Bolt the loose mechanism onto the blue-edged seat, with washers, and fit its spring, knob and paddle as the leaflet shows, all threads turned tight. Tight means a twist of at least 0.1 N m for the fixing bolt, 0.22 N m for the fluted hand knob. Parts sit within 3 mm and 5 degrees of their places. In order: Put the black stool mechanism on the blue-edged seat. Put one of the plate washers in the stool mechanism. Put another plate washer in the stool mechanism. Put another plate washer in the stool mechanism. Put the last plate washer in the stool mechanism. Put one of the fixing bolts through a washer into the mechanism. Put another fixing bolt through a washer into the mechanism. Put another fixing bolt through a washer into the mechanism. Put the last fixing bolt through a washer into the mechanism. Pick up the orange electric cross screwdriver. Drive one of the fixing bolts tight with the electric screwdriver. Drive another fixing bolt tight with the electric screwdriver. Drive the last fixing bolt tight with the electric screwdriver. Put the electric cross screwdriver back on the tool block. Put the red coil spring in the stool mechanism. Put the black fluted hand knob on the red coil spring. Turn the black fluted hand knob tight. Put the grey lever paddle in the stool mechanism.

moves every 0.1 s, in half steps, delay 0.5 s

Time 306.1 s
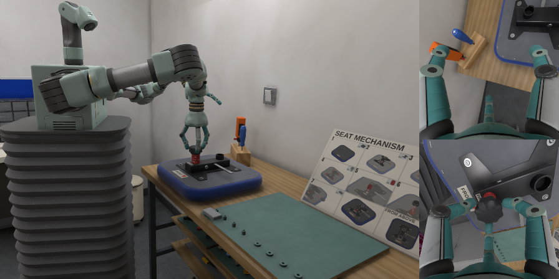C515 R488586540500600500595500470053t500465647i530517646m470517647e481504473 L496560612554581477463499407142t500582647i571459647m429459647e410546654

Rt500514496i486492494m513493495
Rm513492495
R499496498500506500500
R499496498500542500500
R499496498500584500500m513493495
R499496498502620499500
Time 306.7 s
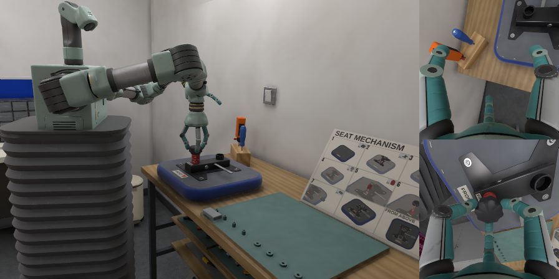C515 R488587540500600500595500470047t500468647i527516646m473515646e481504473 L496560612554581477463499407142t500582647i571459647m429459647e410546654

R499496498502638499500
R499496498502644499500
R499496498500646500500
R499496498500646500500
R498496496500646500500
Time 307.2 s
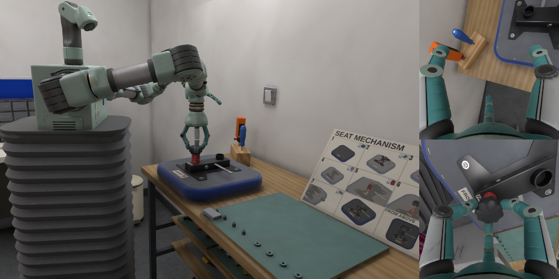C515 R488587540500600500590500456046t500468646i527516646m473515646e481504474 L496560612554581477463499407142t500582647i571459647m429459647e410546654

R498496496500648500500
R498498496499648498500
R498498496500648500500
R498498496500646500500
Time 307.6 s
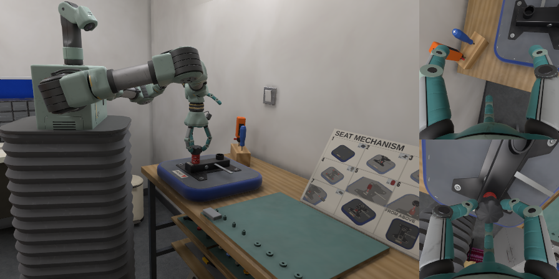C515 R488587540500600500537500407046t500468646i527516646m473515646e481506473 L496560612554581477463499407142t500582647i571459647m429459647e410546654

R498496496500646500500
R498496496500648500500
R498496496500648500500
R496496497500648500500e505526497
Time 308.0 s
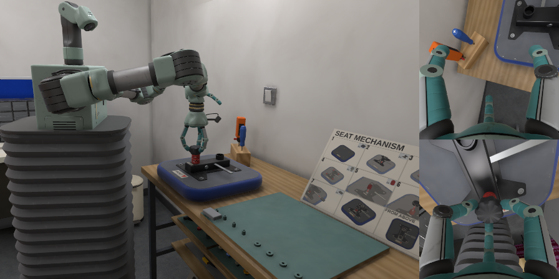C515 R488587540500600500462500408046t500468646i527516646m473515646e482508472 L496560612554581477463499407142t500582647i571459647m429459647e410546654

R496496497500646500500i487491495
R496496497500640500500
R496496497500604500500
R496496497500564500500i485494494m510490495
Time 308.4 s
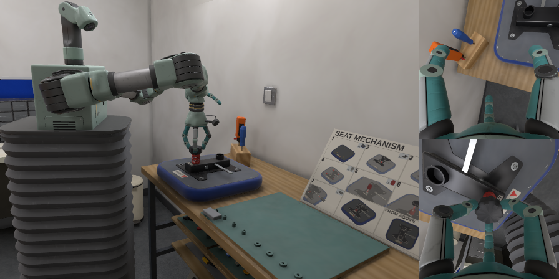C515 R488587540500600500408500460046t500468646i527516646m474515646e482510471 L496560612554581477463499407142t500582647i571459647m429459647e410546654

Ri484499495m509485495
Rt500510497i483502495m508483495
hold
Ri482503495m507482495
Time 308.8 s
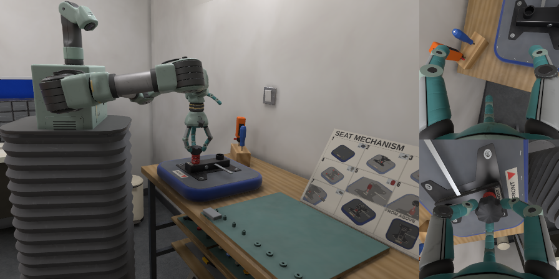C515 R489587540500600500406500535046t500468646i528514646m475517646e483514471 L496560612554581477463499407142t500582647i571459647m429459647e410546654

R499496498500508500500
R499496498500546500500i482504495m507481495
R499496498500582500500
R499496498500582500500i482505495
